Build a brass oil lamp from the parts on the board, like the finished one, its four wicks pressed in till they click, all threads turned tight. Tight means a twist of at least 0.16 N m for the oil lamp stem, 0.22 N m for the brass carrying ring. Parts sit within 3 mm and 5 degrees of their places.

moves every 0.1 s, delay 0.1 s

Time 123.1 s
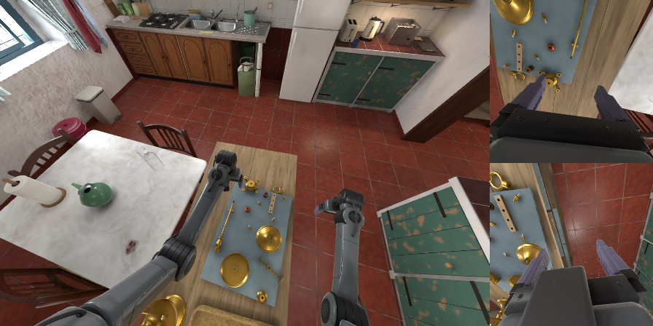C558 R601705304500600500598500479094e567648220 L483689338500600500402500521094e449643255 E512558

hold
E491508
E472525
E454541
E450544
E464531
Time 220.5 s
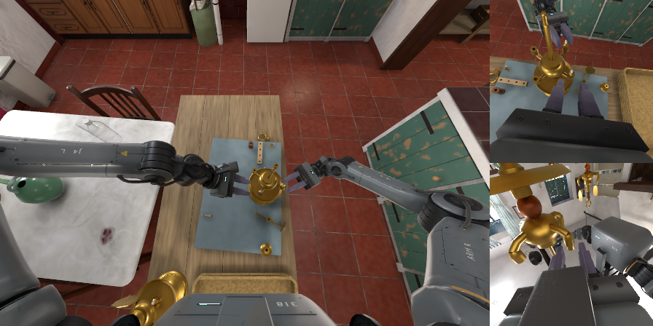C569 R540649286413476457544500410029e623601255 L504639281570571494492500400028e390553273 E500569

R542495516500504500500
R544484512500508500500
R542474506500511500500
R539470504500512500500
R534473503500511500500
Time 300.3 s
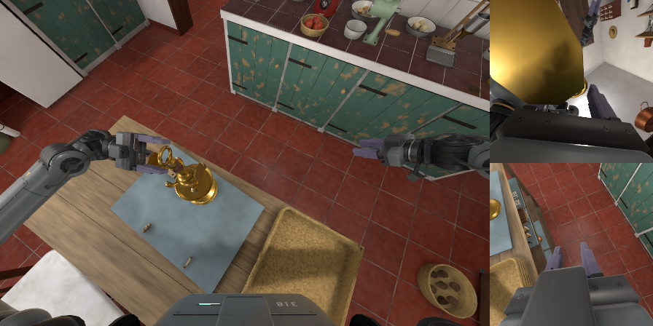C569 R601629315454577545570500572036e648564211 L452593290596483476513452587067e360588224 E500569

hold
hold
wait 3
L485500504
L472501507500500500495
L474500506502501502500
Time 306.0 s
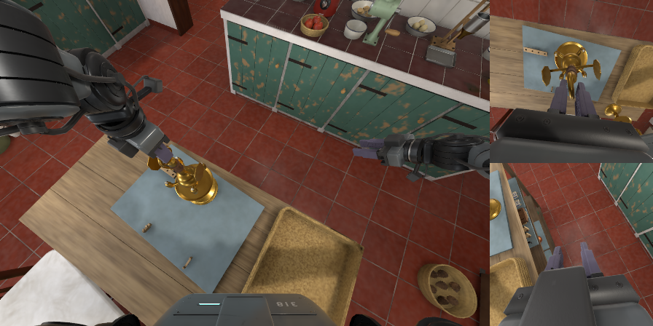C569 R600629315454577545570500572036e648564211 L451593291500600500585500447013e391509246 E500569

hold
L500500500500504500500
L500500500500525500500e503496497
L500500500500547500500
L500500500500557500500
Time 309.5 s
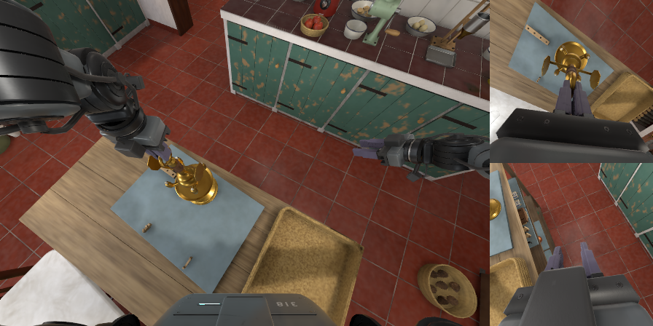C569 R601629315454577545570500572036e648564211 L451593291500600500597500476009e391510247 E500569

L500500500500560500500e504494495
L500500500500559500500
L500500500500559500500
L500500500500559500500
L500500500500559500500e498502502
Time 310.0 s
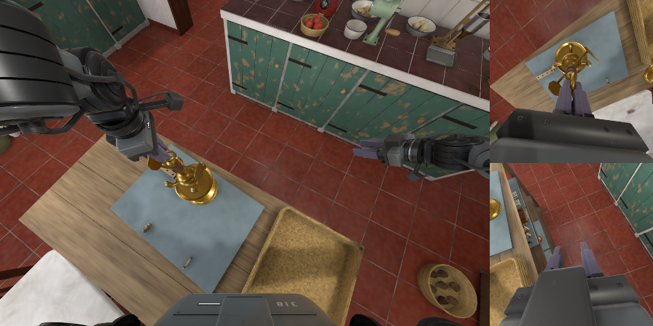C569 R601629315454577545570500572036e648564211 L450593291500600500520500402009e392507245 E500569

L500500500500560500500
L500500500500556500500
L500500499500534500500
L500500500500512500500
hold
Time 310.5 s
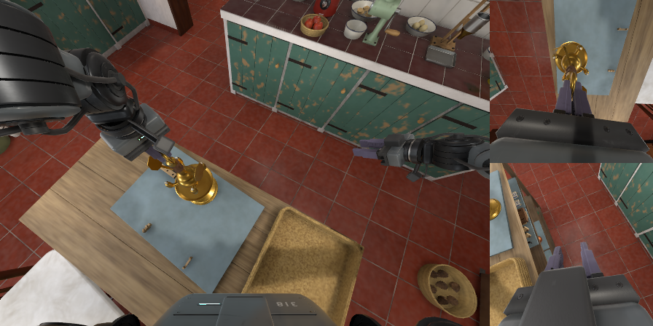C569 R601629315454577545570500572036e648564211 L450593291500600500431500427009e392507245 E500569

hold
L500500499500499500540
L500500499500498500540
L500500500500497500540
L500500500500492500540
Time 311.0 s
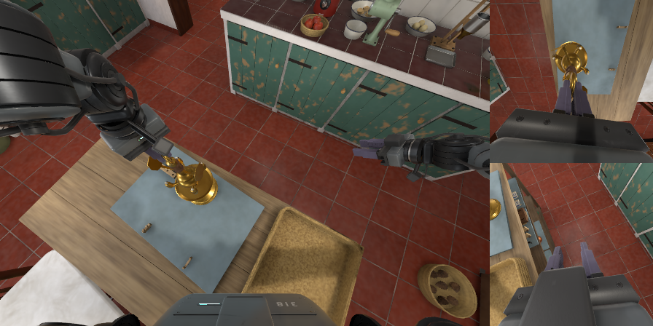C569 R601629315454577545570500572036e648564211 L450593291500600500431500428017e392508245 E500569

L500499500500473500538
L500499500500453500500
L500500500500445500500
L500501500500443500500
L500500500500443500500e498504503
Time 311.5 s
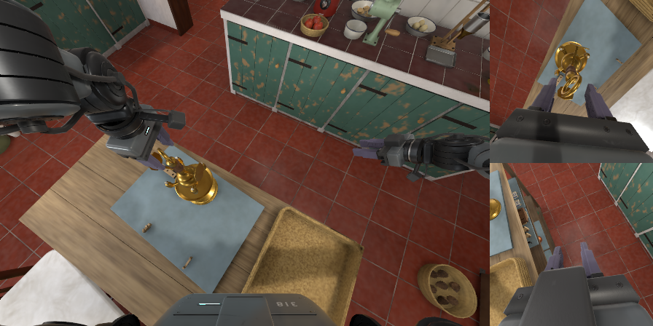C569 R601629315454577545570500572036e648564211 L451593291500600500495500400061e391510247 E500569

L500500500500443500500
L500500500500443500500
L500500500500443500500e501498499
L500500500500443500500e504493495
L500500500500444500460
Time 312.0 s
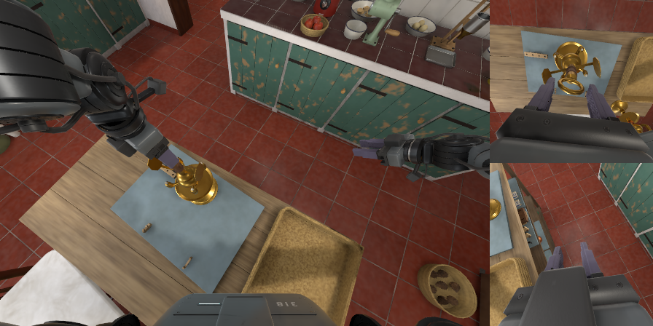C569 R601629315454577545570500572036e648564211 L451593291500600500586500448062e390512248 E500569

L500500500500444500460e499503502
L500500500500446500460
L500500500500465500500
L500500500500484500500
L500500500500494500460
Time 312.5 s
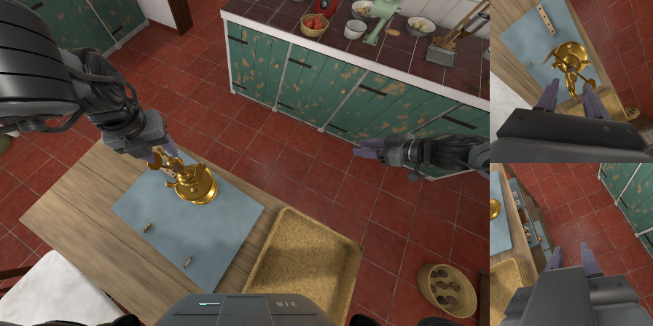C569 R601629315454577545570500572036e648564211 L451593291500600500595500530039e390513249 E500569

L500500500500502500468
L500500500500525500500
L500500500500547500500e503494496
L500500500500557500500
L500500500500560500500
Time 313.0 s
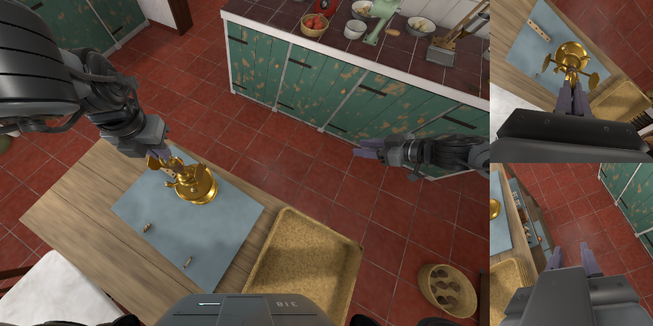C569 R601629315454577545570500572036e648564211 L451593291500600500599500487009e390512248 E500569

L500500500500560500500e504494496
L500500500500559500500
L500500500500559500500
L500500500500559500500e504493495
L500500500500559500500
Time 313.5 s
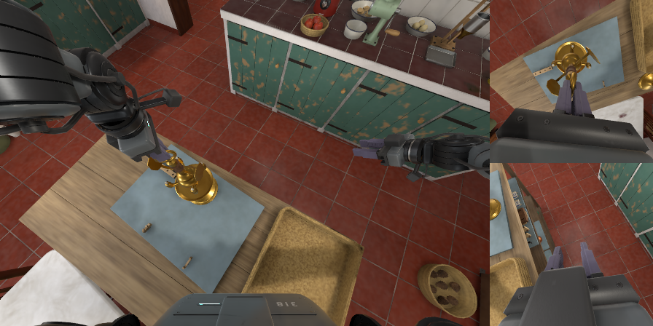C569 R601629315454577545570500572036e648564211 L450593291500600500531500405009e391509246 E500569

L500500500500560500500e500501501
L500500500500560500500
L500500500500555500540
L500500499500534500540
L500499499500511500540
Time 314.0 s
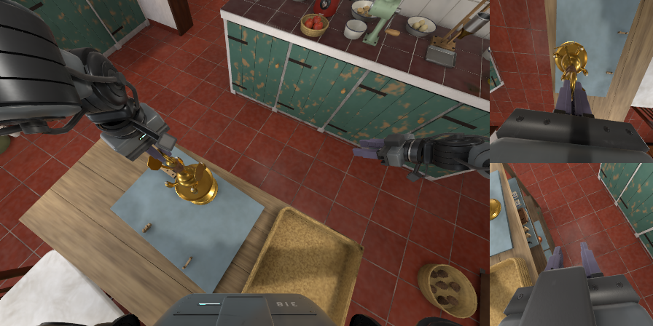C569 R601629315454577545570500572036e648564211 L450593291500600500433500426009e392508246 E500569

L500499500500499500540
L500499500500491500540
L500500500500472500540
L500501500500453500531
L500500500500445500500e497504503
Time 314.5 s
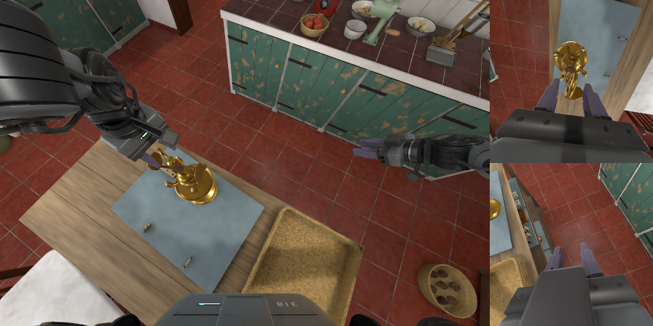C569 R601629315454577545570500572036e648564211 L450593291500600500454500411053e392508246 E500569

L500500500500443500500
L500500500500443500500
L500500500500443500500e498505503
L500500500500443500500
L501500500500443500500e500501501
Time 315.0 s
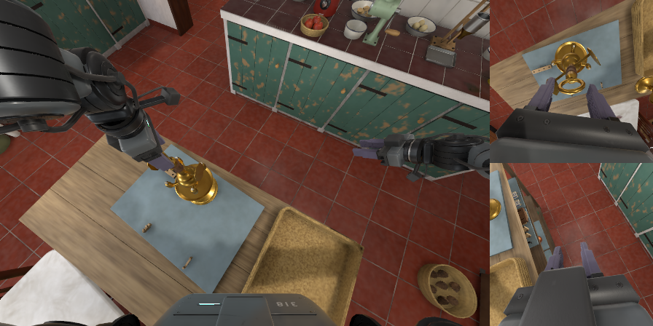C569 R601629315454577545570500572036e648564211 L450593291500600500556500417062e390511248 E500569

L500500500500444500500e503494497
L500500500500443500460
L500500499500443500460e499502501
L500500500500447500460
L500500500500465500500
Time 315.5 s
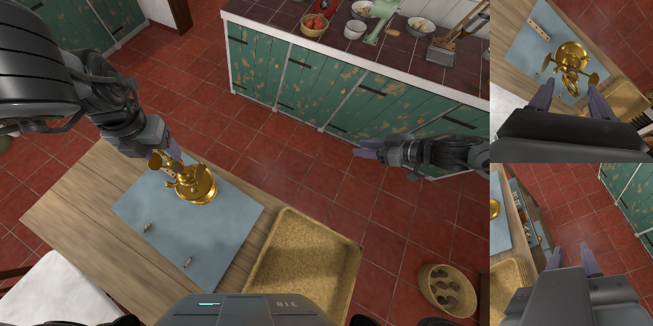C569 R601629315454577545570500572036e648564211 L451593291500600500600500509062e390512248 E500569

L500500500500484500460
L500500500500495500460
L500500500500502500469
L500500500500524500500
L500500500500547500500e504494496
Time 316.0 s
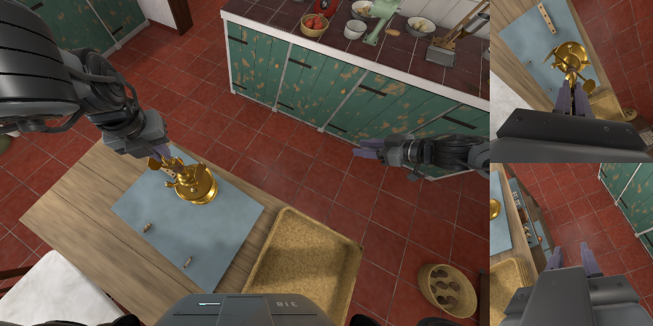C569 R600629315454577545570500572036e648564211 L451593291500600500596500526009e389513249 E500569

L500500500500557500500
L500500500500559500500
L500500500500560500500e504493496
L500500500500560500500
L500500500500560500500
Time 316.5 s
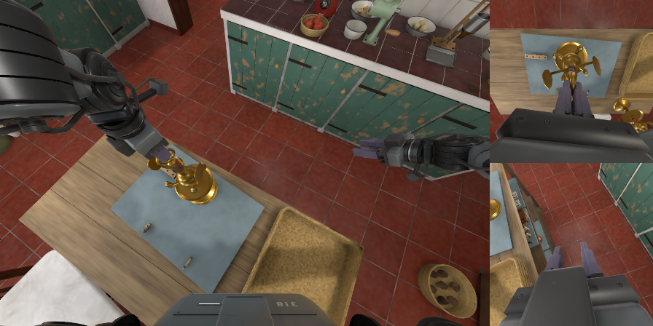C569 R600629315454577545570500572036e648564211 L450594291500600500569500427009e391510247 E500569

L500500500500559500500e504494495
L500500500500559500500e502497497
L500500500500559500500e498503502
L501500500500560500500
L500500500500556500500
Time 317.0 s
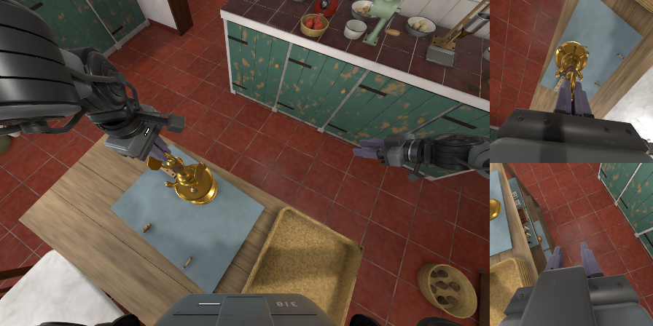C569 R600629315454577545570500572036e648564211 L450593291500600500465500406009e392508246 E500569

L500500499500534500500
L500499499500512500500
hold
hold
L500499500500499500540
L500499500500498500540
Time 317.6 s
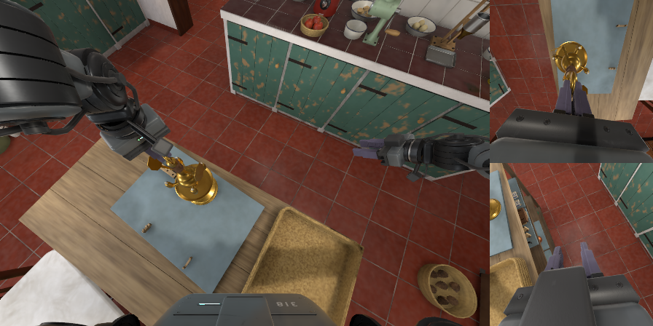C569 R601629315454577545570500572036e648564211 L450593291500600500429500430009e392508246 E500569

L500499499500496500540
L500499499500491500540
L500500500500473500538e499501500
L500501501500454500500
L500500500500445500500
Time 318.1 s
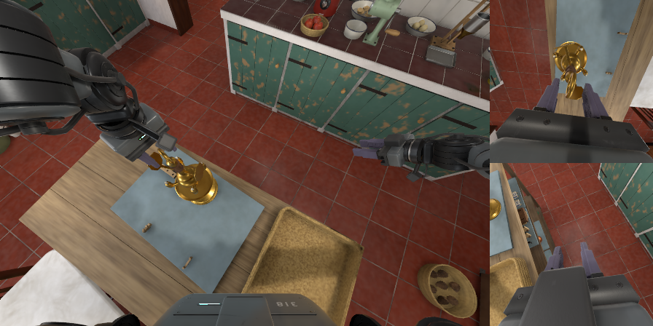C569 R601629315454577545570500572036e648564211 L450593291500600500445500416049e392508246 E500569

L500500500500443500500e497504503
L500500500500443500500
L501500500500443500500
L500500500500443500500e497505503
L500500500500443500500
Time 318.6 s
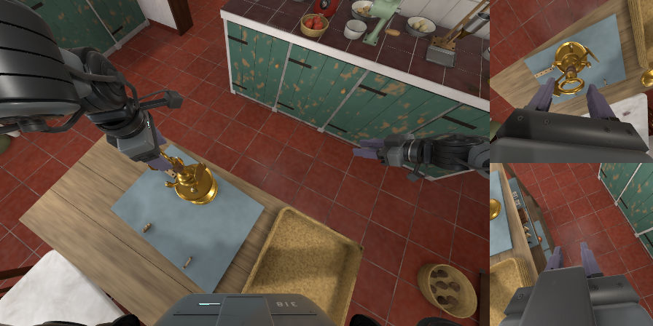C569 R601629315454577545570500572036e648564211 L451593291500600500546500411062e390511248 E500569

L500500500500443500500e501497498
L500500500500444500460e503494496
L500500500500444500460
L500501500500446500460
L500500500500464500460e500502501
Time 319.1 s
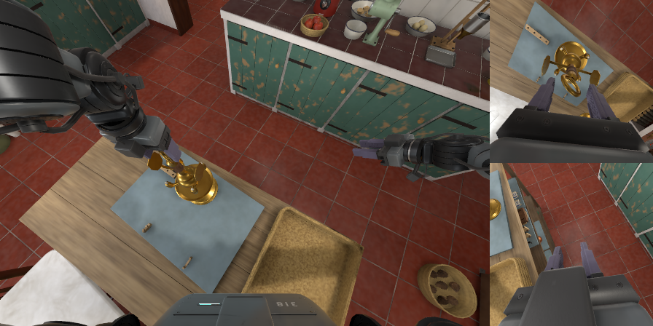C569 R601629315454577545570500572036e648564211 L451593291500600500600500498057e390511248 E500569

L500500500500484500460
L500500500500495500472
L500500500500503500500
L500500500500524500500
L500500500500547500500
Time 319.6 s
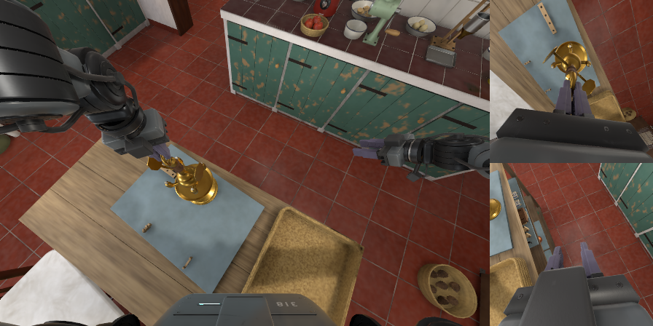C569 R601629315454577545570500572036e648564211 L451593291500600500595500530009e390512248 E500569

L500500500500558500500e504493496
L500500500500559500500
L500500500500559500500
L500500500500559500500e504494495
L500500500500560500500
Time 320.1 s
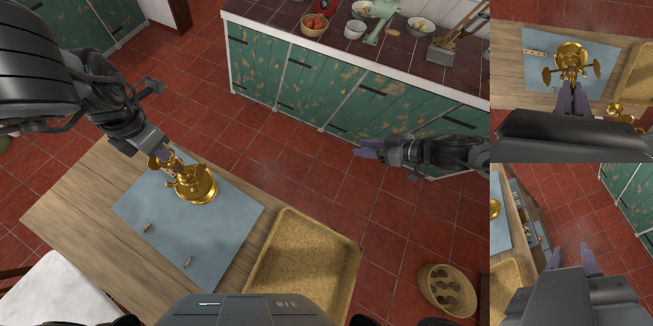C569 R601629315454577545570500572036e648564211 L451594291500600500576500436009e391510247 E500569

L500500500500560500500
L500500500500559500500e499500500
L500499500500559500500
L500499500500559500500
L500499500500555500540
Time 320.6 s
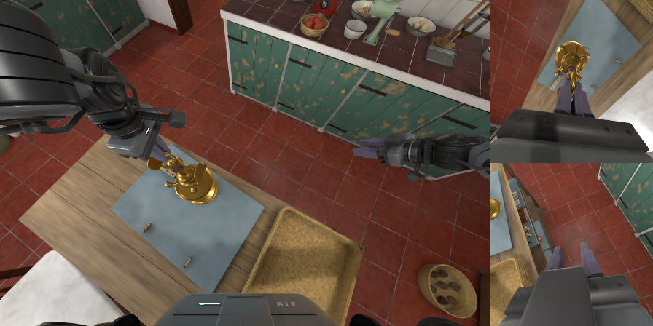C569 R601629315454577545570500572036e648564211 L450593291500600500475499403009e392508246 E500569

L500499500500534500540
L500499500500511500540
L500499500500499500540
L500499500500492500540
L500500500500473500540
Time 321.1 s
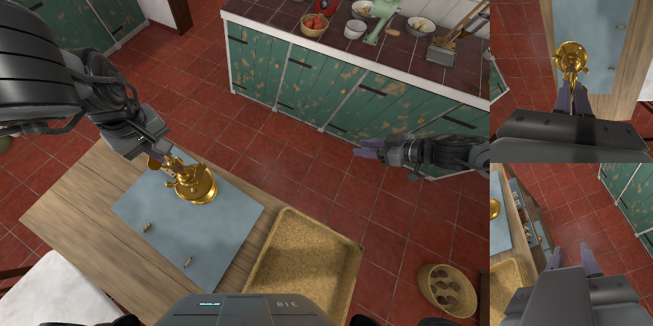C569 R601629315454577545570500572036e648564211 L450593291500600500431500428018e393507245 E500569

L500501500500453500529
L500500500500444500500e496504503
L500500500500444500500
L500500500500444500500
L500500500500443500500e497505502
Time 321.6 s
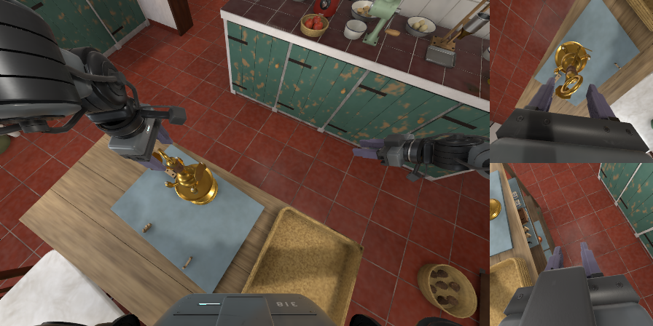C569 R600629315454577545570500572036e648564211 L451593291500600499504499400061e391510247 E500569

L500500499500443500500
L500500499500443500500
L500500500500443500500e499502502
L500500500500443500460e503494496
L500500500500443500460
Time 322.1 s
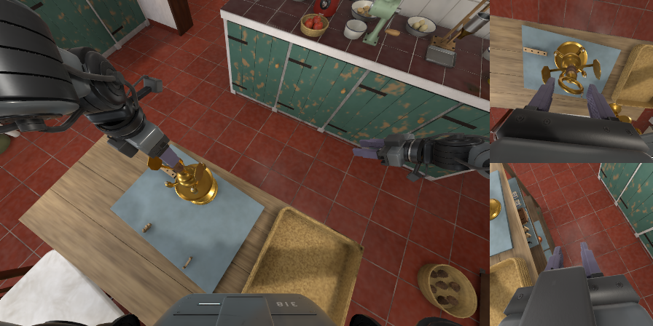C569 R600629315454577545570500572036e648564211 L450593291500600500590500457061e390512249 E500569

L500500500500447500460e500501501
L500500500500465500500
L500500500500484501460
L500500500500494500465
L500500500500502500500
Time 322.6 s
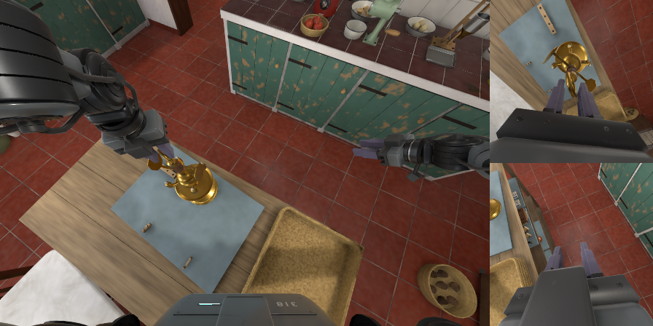C569 R601629315454577545570500572036e648564211 L451593291500600500595500531021e390512248 E500569

L500500500500525500500
L500500500500547500500e503495497
L500500500500557500500
L500500500500559500500e503494495
L500500500500560500500
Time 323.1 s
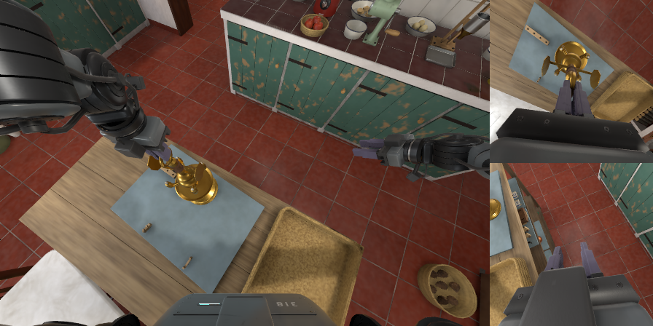C569 R601629315454577545570500572036e648564211 L451594291500600500597500475009e391511247 E500569

L500500500500560500500
L500500500500559500500e504493495
L500500500500559500500
L500500500500559500500e498502502
L500500500500560500500
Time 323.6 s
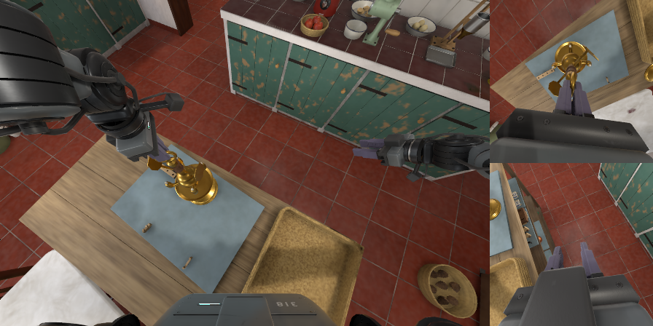C569 R600629315454577545570500572036e648564211 L450593291500600500519500402009e392507245 E500569

L500500500500560500500
L500500499500555500500
L500500500500534500500
L500500500500512500500
hold
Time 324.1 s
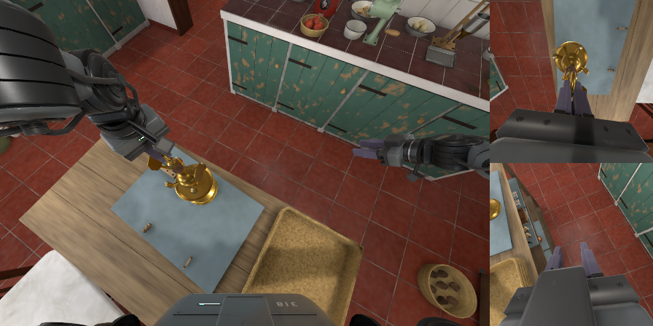C569 R601629315454577545570500572036e648564211 L450594291500600500430500428009e392508245 E500569

hold
L500500499500500500540
L500500499500499500540
L500500500500497500540
L500499500500491500540e501499498
L500499500500473500532
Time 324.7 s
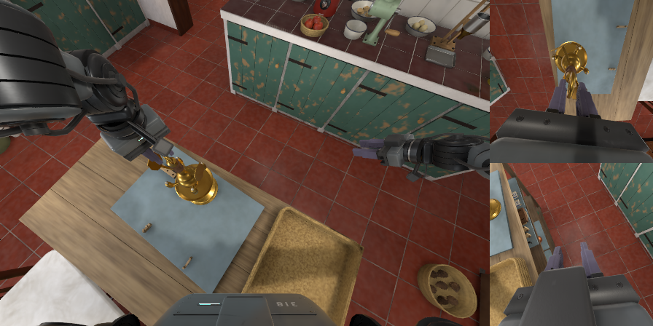C569 R601629315454577545570500572036e648564211 L450594291500600500430500428030e392508245 E500569

L500500500500454500500
L500501500500445500500e497504504
L500500500500443500500
L500500500500443500500
L500500500500443500500e497505503
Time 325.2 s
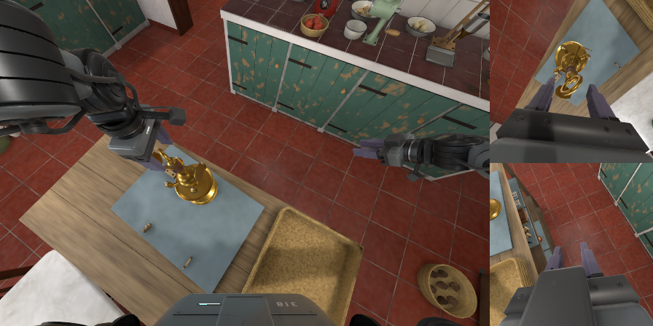C569 R601629315454577545570500572036e648564211 L451593291500600500504500400062e391509247 E500569

L501500500500443500500
L500500500500443500500
L500500500500444500500e498504502
L500500500500443500460e503495496
L500500500500443500460e503494496
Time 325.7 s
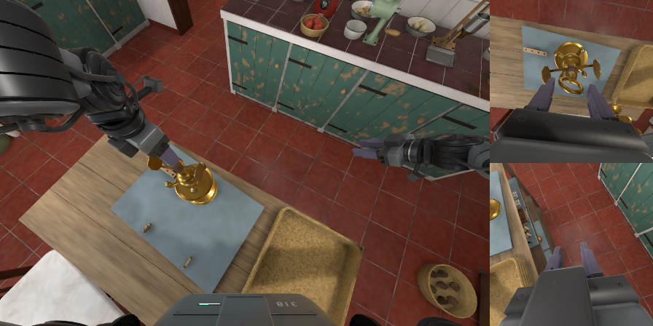C569 R601629315454577545570500572036e648564211 L451593291500600500590500456062e390512249 E500569

L500500500500447500460
L500500500500465500460
L500500500500484500460
L500500500500495500469
L500500500500502500500
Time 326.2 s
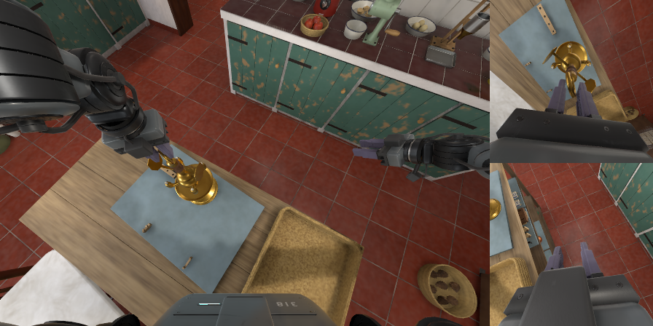C569 R601629315454577545570500572036e648564211 L451593291500600500595500530022e390512248 E500569

L500500500500521500500e502496498
L500500500500541500500
L500500500500550500500
L500500500500551500500e504495496
L500500500500551500500
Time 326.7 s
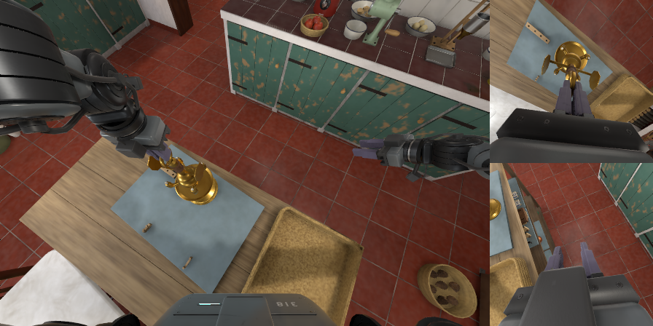C569 R601630315454577545570500572036e648564211 L451594291500600500598500482009e390511248 E500569

L500500500500550500500
L500500500500539500500e503495497
L500500500500526500500
L500500500500514500500
hold
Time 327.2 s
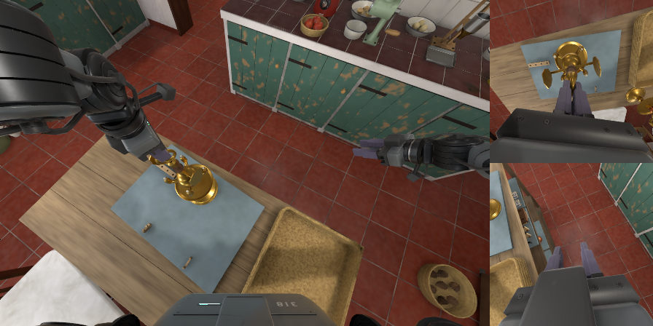C569 R600629315454577545570500572036e648564211 L450594291500600500558500419009e392508246 E500569

hold
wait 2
L500500500500503500500
L500500500500505500500
L500500500500511500500
L500500500500517500500
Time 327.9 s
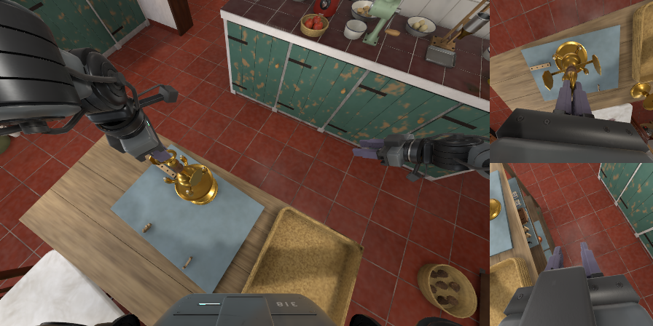C569 R601629315454577545570500572036e648564211 L450594291500600500554500416009e392508246 E500569

L500500500500513500500
L501500500500506500500
hold
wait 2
L500500500500503500531
hold
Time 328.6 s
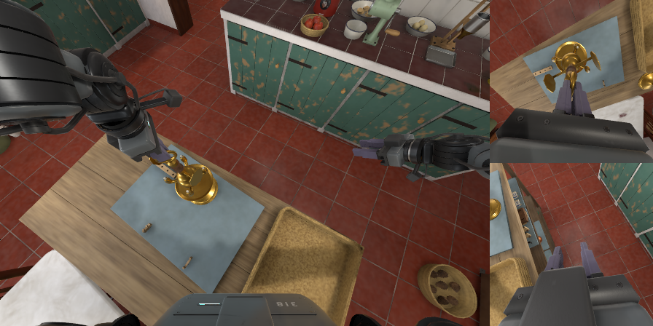C569 R600629315454577545570500572036e648564211 L451594291500600499541500409009e392508246 E500569

hold
hold
hold
L500499500500500500500
hold
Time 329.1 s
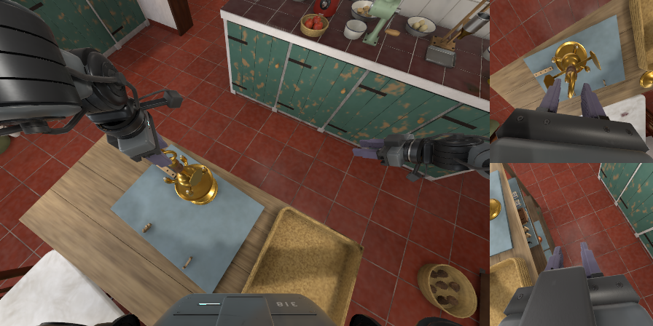C569 R601629315454577545570500572036e648564211 L451594291500600500539500408040e392508246 E500569

hold
hold
hold
L499484499
L495470498500500500530
L477471492e489494473
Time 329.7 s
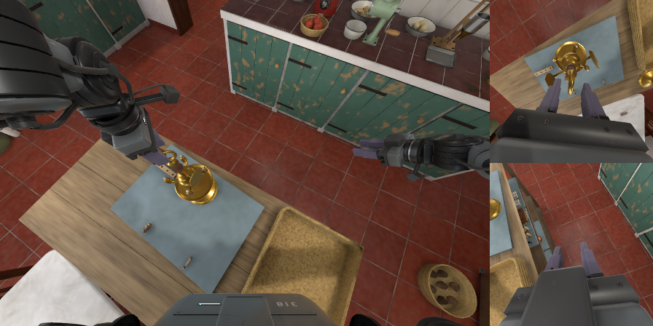C569 R601629315454577545570500572036e648564211 L450589291500600500539500408040e392507244 E500569

L461479487e477501467
L462487486e477506472
L473494490e485506482
L486498495
hold
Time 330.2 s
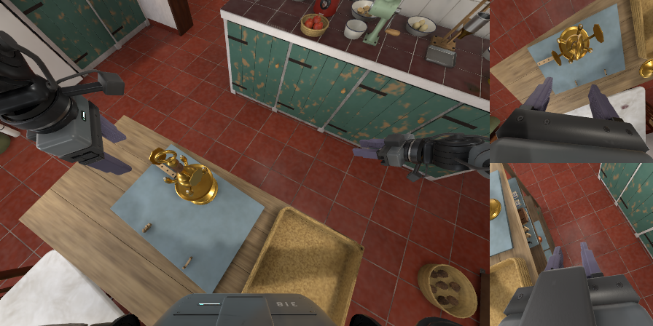C569 R601629315454577545570500572036e648564211 L434580286500600500539500408070e383507231 E500569

hold
hold
hold
hold
hold
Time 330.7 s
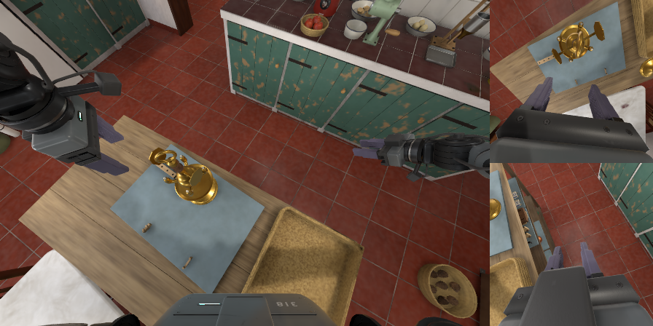C569 R601629315454577545570500572036e648564211 L434580285500600500539500408070e383507230 E500569

hold
hold
hold
hold
hold
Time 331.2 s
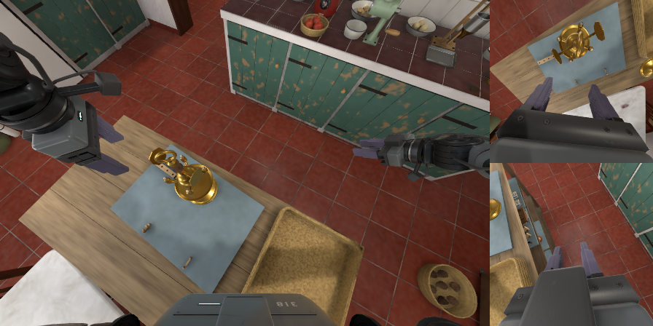C569 R601629315454577545570500572036e648564211 L434580285500600500539500408070e383507230 E500569

done
